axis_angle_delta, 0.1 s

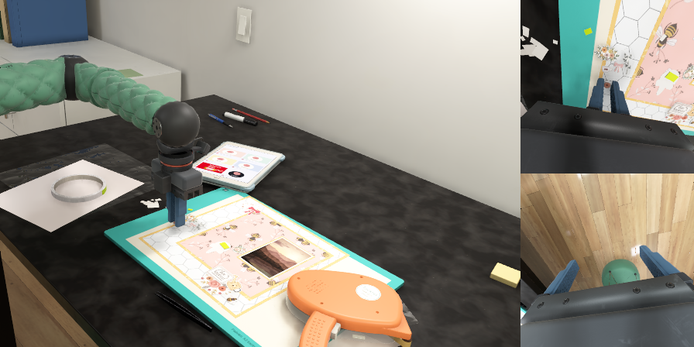R 805 7 174, 0 0 -100, 0 -100 0, 110. L 362 702 34, 0 0 -100, 100 -1 0, 13. Camera 1115 134 603, -61 66 -44, 71 70 8

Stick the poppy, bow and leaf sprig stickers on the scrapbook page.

right position: 0.0 0.0 0.0; rotation: 0.81 -0.57 0.11 0.1
left position: 2.0 -0.3 0.4; rotation: -0.01 0.01 -1.00 7.5; gripper: 1.2
